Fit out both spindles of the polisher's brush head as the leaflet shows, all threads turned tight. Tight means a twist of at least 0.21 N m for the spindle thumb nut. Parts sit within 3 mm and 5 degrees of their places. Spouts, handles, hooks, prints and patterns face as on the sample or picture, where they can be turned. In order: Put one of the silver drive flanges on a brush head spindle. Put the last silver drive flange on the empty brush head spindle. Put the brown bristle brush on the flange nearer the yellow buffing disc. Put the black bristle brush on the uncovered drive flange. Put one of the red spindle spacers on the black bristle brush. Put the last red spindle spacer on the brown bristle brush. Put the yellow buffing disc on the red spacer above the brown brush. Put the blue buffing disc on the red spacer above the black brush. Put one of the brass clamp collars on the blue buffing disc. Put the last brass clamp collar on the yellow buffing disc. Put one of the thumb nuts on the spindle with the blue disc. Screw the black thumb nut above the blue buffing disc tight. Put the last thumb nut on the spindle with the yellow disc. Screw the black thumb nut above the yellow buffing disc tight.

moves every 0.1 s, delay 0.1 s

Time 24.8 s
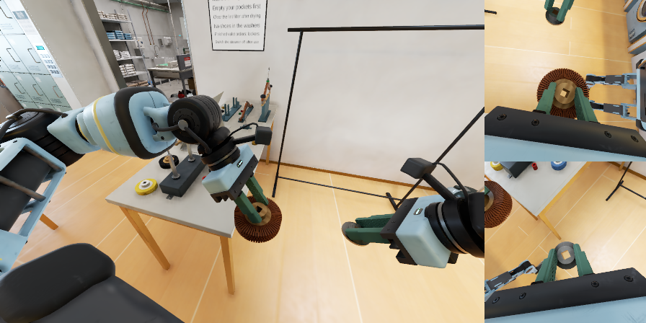C537 R559575292467582546582500558031e632537213 L511566297552582476458500409034e407535315

hold
hold
hold
hold
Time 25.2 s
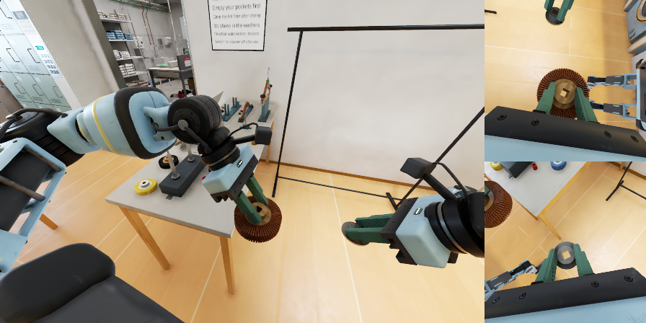C537 R559575292467582546582500558031e632537213 L511566297552582476458500409034e407535315

hold
B501502501
B503505503
B504509506
B506513508
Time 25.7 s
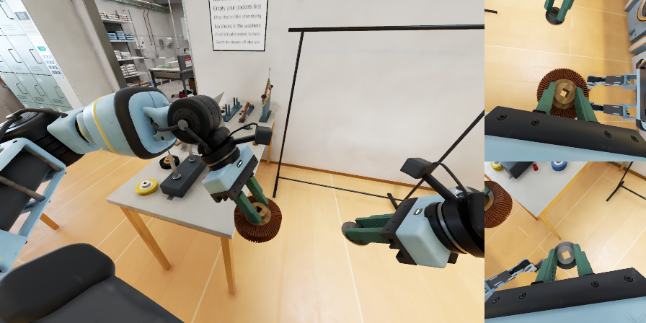C537 R559575292467582546582500558031e632538213 L511566297552582476458500409034e407535315

B508517510
B509520512
B510523514
B512526516
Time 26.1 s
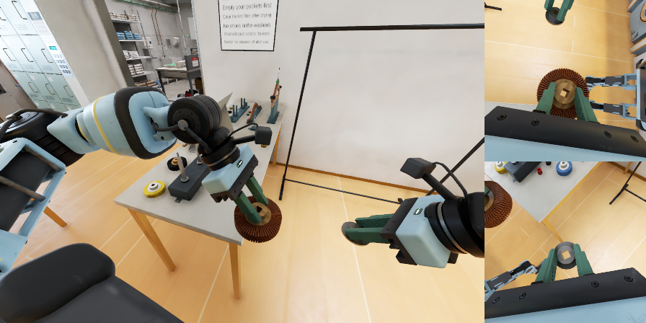C537 R559575292467582546582500558031e633537211 L511566297552582476458500409034e408535315

B513528518
B514531519
B515533521
B516535522
